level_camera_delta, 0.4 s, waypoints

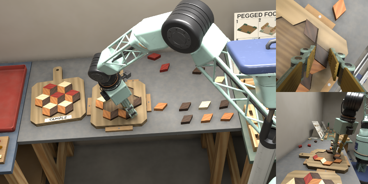R -127 1432 1129, 24 96 15, 52 1 -85, 35. Base. Camera 2285, -5 76 65, 100 6 0

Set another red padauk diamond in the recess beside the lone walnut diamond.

R500500500500500500511 B500500500
